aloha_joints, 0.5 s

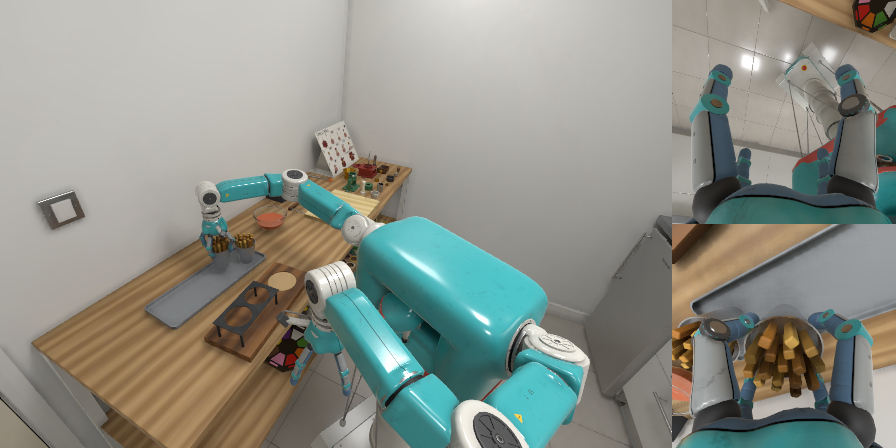R joints 41 97 -38 78 -81 93 -141, 390 -633 974, -2 0 -100, 73 -69 -2, 70, tips 0 -43 123, 42 0 123, 0 41 123, -41 0 123. L joints 106 29 -66 98 -72 97 4, 355 -6 1067, 0 0 -100, 0 -100 0, 126, tips 0 73 123, 73 0 123, 0 -73 123, -73 0 123. Torso joints 406. Base. Camera 583 296 1638, -52 -67 -53, -81 58 6
[1.847, 0.499, -1.146, 1.719, -1.264, 1.688, 0.076, 1.00, 0.000, 0.073, 0.123, 0.073, 0.000, 0.123, 0.000, -0.073, 0.123, -0.073, 0.000, 0.123, 0.722, 1.690, -0.665, 1.367, -1.414, 1.615, -2.459, 0.56, 0.000, -0.043, 0.123, 0.042, 0.000, 0.123, 0.000, 0.041, 0.123, -0.041, 0.000, 0.123, 0.406, 0.000, 0.000, 0.000]

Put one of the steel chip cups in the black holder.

[1.847, 0.499, -1.146, 1.719, -1.264, 1.687, 0.076, 1.00, 0.000, 0.073, 0.123, 0.073, 0.000, 0.123, 0.000, -0.073, 0.123, -0.073, 0.000, 0.123, 0.870, 1.648, -0.624, 1.591, -1.414, 1.752, -1.854, 0.44, 0.000, -0.031, 0.121, 0.019, 0.002, 0.118, 0.000, 0.018, 0.117, -0.018, 0.002, 0.118, 0.406, 0.000, 0.000, 0.000]
